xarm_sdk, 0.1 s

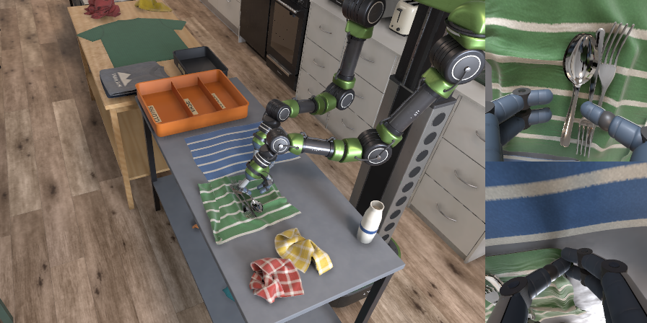R 508 -97 25, 0 33 -94, -100 8 3, 0, tips 0 -3 142, 12 3 144, -12 5 144. L 621 33 38, 0 0 -100, 100 1 0, 30, tips 0 24 130, 12 -23 131, -12 -23 131. Base. Camera 1150 924 1083, -35 -67 -65, -90 42 5
right.set_servo_cartesian([507.6, -97.1, 24.9, 178.4, 19.1, -95.0])
right.set_gripper_position(0)
right.move_thumb(0.0, -3.4, 142.0)
right.move_index(11.5, 2.8, 144.3)
right.move_middle(-11.5, 5.0, 144.1)
left.set_servo_cartesian([620.8, 32.7, 38.2, 180.0, 0.1, 90.7])
left.set_gripper_position(202)
left.move_thumb(0.0, 24.4, 130.1)
left.move_index(11.5, -22.6, 131.0)
left.move_middle(-11.5, -22.6, 130.7)
base.move(0.0, 0.0, 0.0)

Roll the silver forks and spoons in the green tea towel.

right.set_servo_cartesian([507.7, -97.2, 25.1, 178.7, 15.6, -94.9])
right.move_thumb(0.0, 14.0, 131.4)
right.move_index(11.5, -11.5, 136.6)
right.move_middle(-11.5, -9.5, 136.6)
left.set_servo_cartesian([601.0, 55.2, 49.2, 180.1, 0.1, 91.5])
left.set_gripper_position(263)
left.move_thumb(0.0, 28.9, 129.9)
left.move_index(11.5, -27.3, 130.9)
left.move_middle(-11.5, -27.4, 131.3)
